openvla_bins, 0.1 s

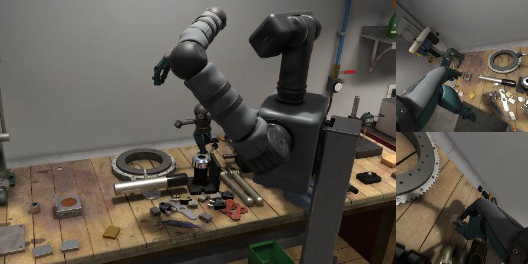R 24 89 1721, 25 94 23, -25 -17 95, 1, tips 15 36 124, 16 60 125, 6 44 65, -10 41 57, -21 41 52. L -56 -143 1197, -5 92 39, 92 19 -34, 96, tips 15 12 123, 21 -106 124, 4 -106 125, -13 -107 122, -28 -104 102. Camera 1683, 5 -92 -39

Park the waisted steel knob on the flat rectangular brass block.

124 113 124 129 119 126 1 128 128 128 128 128 128 128 128 128 128 128 128 128 128 128 128 128 128 128 128 128 255 128 128 128 128 128 128 128 128 128 128 128 128 128 128 128
